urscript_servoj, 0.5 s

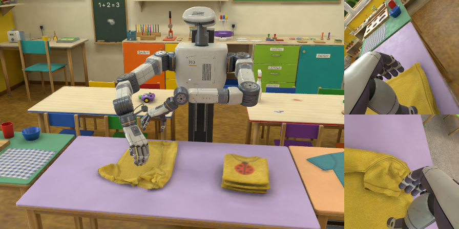R joints 80 23 -74 39 90 -67 -42, 746 -220 83, -4 -16 -99, 62 77 -15, 59, tips 15 10 124, 21 84 125, 4 84 125, -13 84 122, -27 87 109. L joints 77 6 -87 89 82 -44 -6, 463 -207 92, 1 -17 -99, -7 98 -17, 70, tips 15 -4 124, 22 -89 125, 4 -89 125, -13 -90 122, -28 -90 109. Torso joints 579. Camera 1933 89 752, -92 -13 -37, -13 99 -1
servoj([1.4046, 0.4036, -1.2841, 0.6814, 1.5731, -1.1657, -0.7249]) # right
rq_move(97) # right
set_thumb([0.015, 0.010, 0.124]) # right
set_index([0.021, 0.084, 0.125]) # right
set_middle([0.004, 0.084, 0.125]) # right
set_ring([-0.013, 0.084, 0.122]) # right
set_little([-0.027, 0.087, 0.109]) # right
servoj([1.3464, 0.1126, -1.5187, 1.5447, 1.4234, -0.7759, -0.1062]) # left
rq_move(69) # left
set_thumb([0.015, -0.004, 0.124]) # left
set_index([0.022, -0.089, 0.125]) # left
set_middle([0.004, -0.089, 0.125]) # left
set_ring([-0.013, -0.090, 0.122]) # left
set_little([-0.028, -0.090, 0.109]) # left
set_torso([0.579])

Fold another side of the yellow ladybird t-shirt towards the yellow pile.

servoj([1.3377, 0.3819, -1.2914, 0.6919, 1.5366, -1.1120, -0.6751]) # right
rq_move(96) # right
set_thumb([0.015, 0.009, 0.124]) # right
set_middle([0.004, 0.085, 0.125]) # right
set_ring([-0.013, 0.085, 0.122]) # right
set_index([0.021, -0.089, 0.125]) # left
set_ring([-0.012, -0.090, 0.121]) # left
set_little([-0.028, -0.091, 0.109]) # left
